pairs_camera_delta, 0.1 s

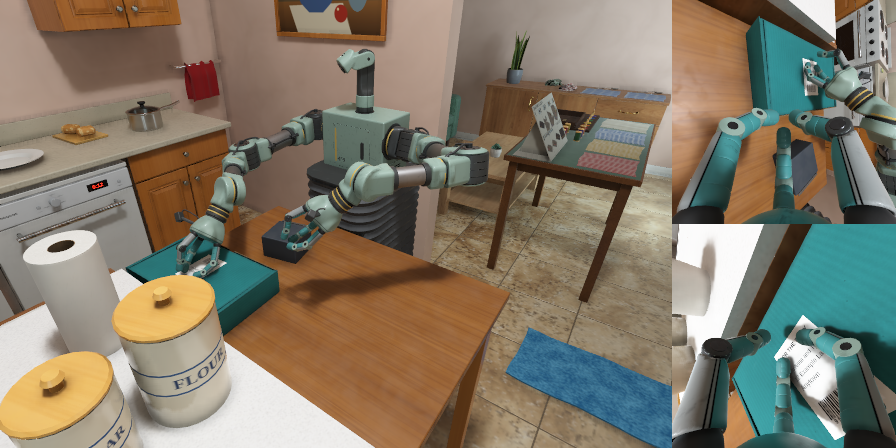R -391 120 1040, -41 89 -20, 39 37 84, 35, tips 0 -26 147, 22 12 147, -22 12 146. L -113 38 972, -76 57 32, -65 -66 -38, 14, tips 0 15 146, 13 -8 146, -13 -8 146. Base. Camera 710, -1 -87 -50

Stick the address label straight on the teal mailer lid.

R: position x=+0 y=+1 z=+0 rotation rx=+0.1 ry=+0.0 rz=+0.0 grip=+1 thumb thumb_x=+0 thumb_y=+0 thumb_z=+0 index index_x=-1 index_y=+3 index_z=+0 middle middle_x=+0 middle_y=+2 middle_z=+0 | L: position x=-2 y=+1 z=+0 grip=+1 thumb thumb_x=+0 thumb_y=+0 thumb_z=+0 index index_x=+0 index_y=+0 index_z=+0 middle middle_x=+0 middle_y=+0 middle_z=+0 | base forward=+0 left=+0 turn_left=+0.0
